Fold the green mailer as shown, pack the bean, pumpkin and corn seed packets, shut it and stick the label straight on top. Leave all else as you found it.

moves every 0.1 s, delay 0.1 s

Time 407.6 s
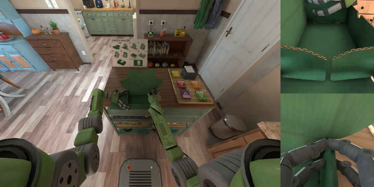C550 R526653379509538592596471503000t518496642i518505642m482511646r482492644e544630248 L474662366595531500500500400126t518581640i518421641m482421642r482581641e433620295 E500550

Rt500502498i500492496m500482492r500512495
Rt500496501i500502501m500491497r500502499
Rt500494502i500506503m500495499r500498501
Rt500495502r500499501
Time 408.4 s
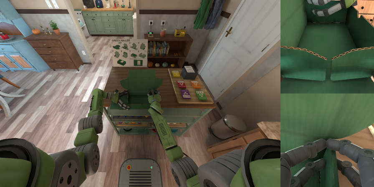C550 R526653379509538592596471503000t518494641i518505642m482512646r482492644e544630248 L474662366595531500500500400126t519581640i518421641m482421642r482581641e433620295 E500550

Rt500519487i500470479m500460472r500534476
Rt500513492i500478487m500467481r500527484
Rt500506497i500486494m500476488r500518491
Rt500499499i500495499m500485493r500509496
Rt500493502i500505504m500494498r500500501
Rt500493502i500506504m500495498r500499500
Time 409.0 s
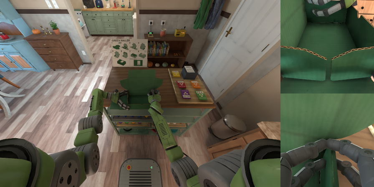C550 R526653379509538592596471503000t518493642i518505642m482512646r482491644e544630248 L474662366595531500500500400126t519581640i518421641m482421642r482581641e433620295 E500550

Rr500499500
Rt500509497i500491496m500480491r500514493
Rt500524488i500473483m500462477r500531481
Rt500527485i500467477m500457471r500536476
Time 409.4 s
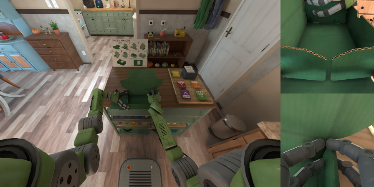C550 R526653379509538592596471503000t518492642i518505642m482512646r482491644e544630248 L474662366595531500500500400126t519581640i518421641m482421642r482581641e434620295 E500550

R503517498t500518490i500474484m500464478r500530482
Rt500510494i500482491m500473485r500521488
Rt500503498i500491497m500481491r500513494
Rt500496501i500501502m500491497r500503499
Rt500494502i500505504m500495499r500499501
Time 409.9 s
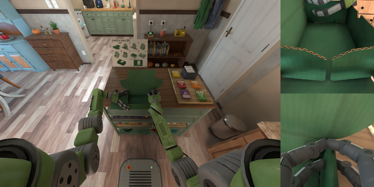C550 R526653379509538592596471503000t518494642i518505641m482511646r482492644e544630248 L474662366595531500500500400126t519581640i518421641m482421642r482581641e433620295 E500550

Ri500506504
R503518498t500501500i500501502m500490496r500504499
Rt500510496i500491496m500480490r500514493
Rt500516493i500483492m500473486r500521489
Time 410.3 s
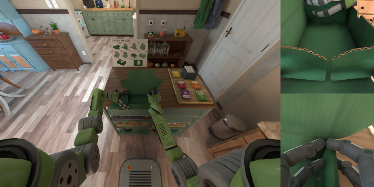C550 R526653379509538592596471503001t518489644i518506642m482513647r482490645e544630248 L474662366595531500500500400126t519581640i518421641m482421642r482581641e434620295 E500550

Rt500513494
Rt500504499i500493499m500484494r500510496
Rt500496502i500503503m500494498r500500501
Rt500496502i500504504m500495499r500499501
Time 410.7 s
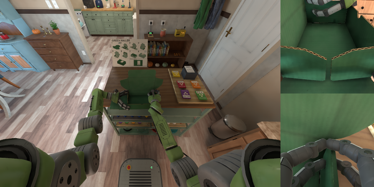C550 R526653379509538592596471503000t518494643i518505642m482512646r482491644e544630248 L474662366595531500500500400126t519581640i518421641m482421642r482581641e433620295 E500550

Rt500497501i500504503
Rt500503498i500498500m500488495r500506497
Rt500510495i500488495m500479490r500515493
Rt500515493i500483491m500474486r500520489
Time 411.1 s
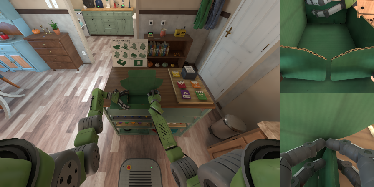C550 R526653379509538592596471503000t518492644i518506642m482513647r482490645e544630248 L474662366595531500500500400126t519581640i518421641m482421642r482581641e434620295 E500550

Rt500511495i500485493m500477488r500517491
Rt500503499i500495500m500487495r500508497
Rt500497502i500503504m500495499r500499501
Rt500497502
Rt500498501i500503503
